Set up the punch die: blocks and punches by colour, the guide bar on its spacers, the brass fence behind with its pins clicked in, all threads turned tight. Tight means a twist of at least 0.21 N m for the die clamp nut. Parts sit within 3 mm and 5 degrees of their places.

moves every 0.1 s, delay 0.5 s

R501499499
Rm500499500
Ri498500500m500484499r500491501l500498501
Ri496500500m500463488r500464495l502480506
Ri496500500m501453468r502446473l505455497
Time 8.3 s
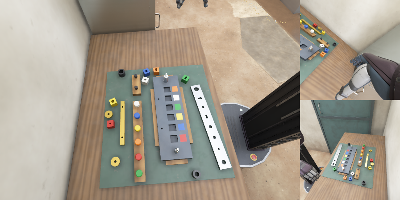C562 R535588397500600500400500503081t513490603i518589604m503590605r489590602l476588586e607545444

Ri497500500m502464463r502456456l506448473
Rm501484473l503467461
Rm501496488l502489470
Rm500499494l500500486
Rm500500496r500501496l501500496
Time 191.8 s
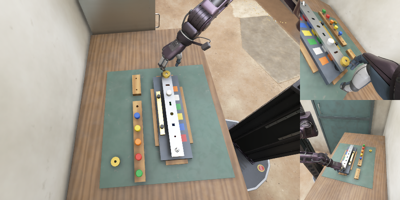C562 R516627357500600500408500461045t513510605i518568605m505568606r491534555l482533549e589553397

R496501479
R490502483i500501500m501503500
R484502487
R481502493m500509501
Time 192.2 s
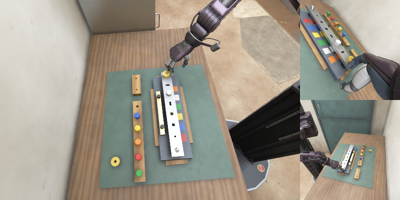C562 R523627354500600500408500461044t513510605i520565605m505568606r491534555l482533549e594554398

R481502501m499512502
R483502507m499513502
R486502513m498509501
R491501513m497501500
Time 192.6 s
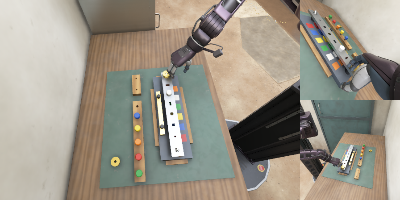C562 R522627347500600500408499461042t513510605i520568605m505562604r491534555l482533549e590557397

R495499510m498498500e502499501
R497498511m499495500e504500501
R498499514i498496500m500495500
R502500515i498494500m501496500
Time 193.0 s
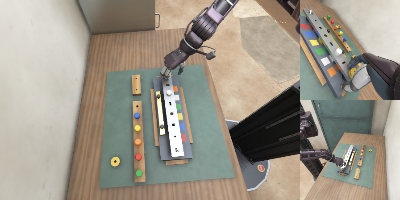C562 R516627346500600500408500460048t513510605i520568605m508573606r491534555l482533549e584558396

R508500514i498492500
R513500511i499490500
R518500506
R519500499i501490499
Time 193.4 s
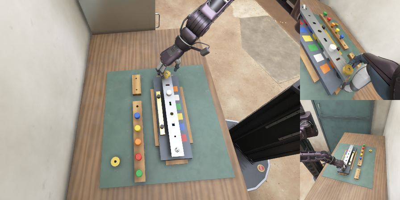C562 R513627351500600500408500460050t513510605i521573605m505573606r491534555l482533549e585557396

R518499492i501496500
R515500488i501502500
R511500484i501505501
R505500482i500504500
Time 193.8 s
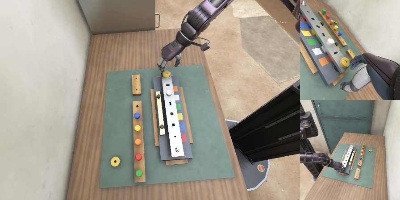C562 R515628357500600500408500461048t513510605i519573605m505569606r491534555l482533549e589555397

R499501479
R493502481m500501500
R487502484m501504500e482509497
R482502491m500507501
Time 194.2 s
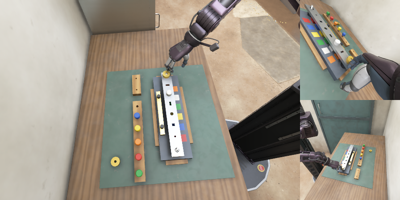C562 R522628355500600500408500461044t513510605i520564605m505569606r491534555l482533549e594555398

R480502498m500510502
R481502505m499512502
R484502511m499512502
R489501514m498506500
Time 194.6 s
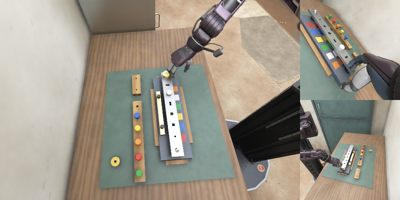C562 R523627348499600500408499461043t513510605i520568605m505563604r491534555l482533549e591558397

R494499512m497500500
R497499511i500499500m499496500
R498499512m500494500
R497500514500497500500i499494500
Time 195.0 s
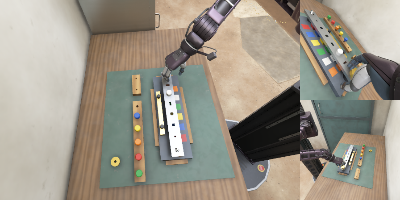C562 R517627345500600500408500460046t513510605i520568605m508570605r491534555l482533549e585559396

R494500515500489500500i498492500e498493499
R491500508500483500500i498491500
R491499491500480501500i499494500
R494499480500479501500i500499500
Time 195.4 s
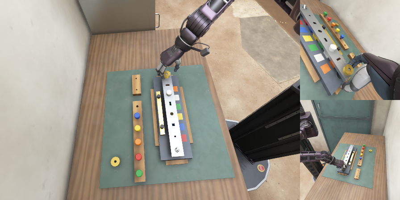C562 R513628350500600500408500460051t513510605i521573605m505574606r491534555l482533549e585558396

R501499478501479500500i501502500
R505500484501474500500i501503500e491515498
R504500492501463500500e487519496
R501500497500453500500i500501500e479518491
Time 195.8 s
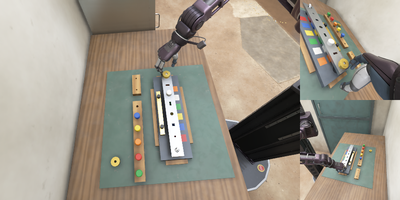C562 R511628356501600499414500449046t513510605i519567605m506569606r491534555l482533549e584556396

R500500498499446500500
R499499498499451500500
R500499498499470500500
hold
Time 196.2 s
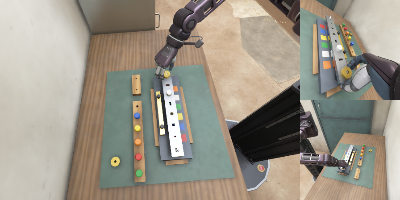C562 R510628349500600500435501424046t513510605i520568605m506569606r491534555l482533549e579559395

hold
hold
hold
hold
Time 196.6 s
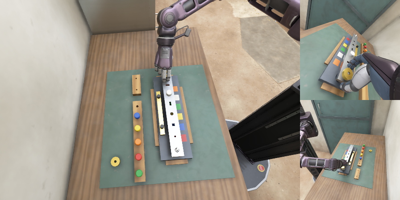C562 R510628348500600500497500400046t513510605i520569605m506569606r491534555l482533549e568564390

hold
R500500499
hold
hold
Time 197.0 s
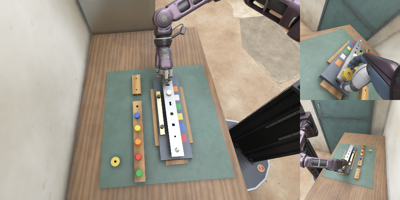C562 R510628348500600499507499400046t513510605i520569605m506569606r491534555l482533549e566564389

R500500499501499501500t500502500i500498500m500497500
Rt500505499m500497499
Rt501516498i499492499m499492498r500500498l501500499
R501500499t500504500i500495500m500495500r500500501l501500501
Rt500503500i500495500m500496500r500500501
Rt499496501i501496501m500496501
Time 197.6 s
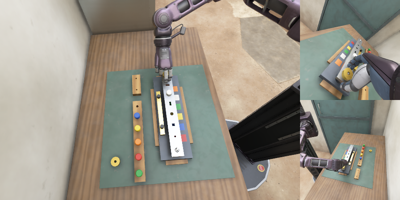C562 R510628348500600499507499400046t513510605i520569605m506569606r491534555l482533549e566564389

Ri500496500m500495500
Ri500495500m500495500
Rt500499500i500499500m500497500
Rt501514497i499493498m500494498r500500499l500500499
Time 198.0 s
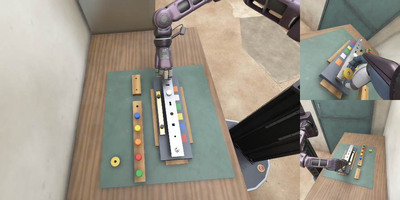C562 R510628348500600500508500400031t513519604i520562605m505562605r491534555l482533549e566564389

Rt502527492i498487496m499489495r500500497l500500498
Rt504533487i498483494m499485493
Rl501500498
R500499499501504500500i498482494m500484493r500500498l501500498
R501499499501520500500r500500498
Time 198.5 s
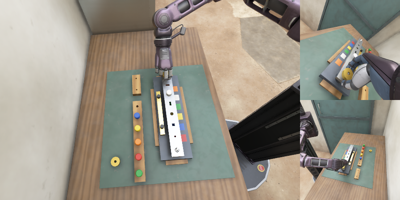C562 R510628348500600500508500400030t512516605i520559606m505558606r491534556l482533550e566564389

R501499499500534500500t502530487r500500498l500500498
R501499499499528501500r500500498l500500498
hold
R498499499500503500500t508530488i497486495m499482492r500500498l500500498
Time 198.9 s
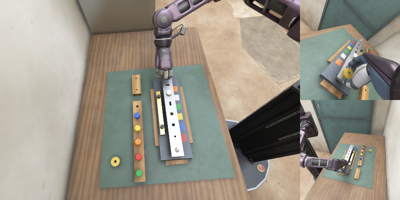C562 R510628348500600500508500400023t513521604i520557605m504557605r491534553l482533548e566564389

hold
hold
R498499500500516500500t509530487r500501498l500501499
R498499500500529500500e515494507
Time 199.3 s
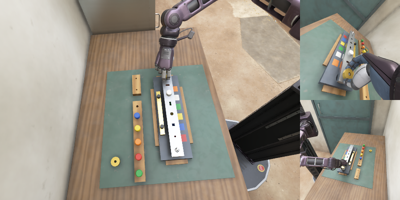C562 R511628348500600500475500403022t509522604i521555605m506558605r492534551l482533546e573563392

R498499500500524501500t510530487
hold
hold
R497499500500502500500t512530487i496486495m497481492r500501499l500501499
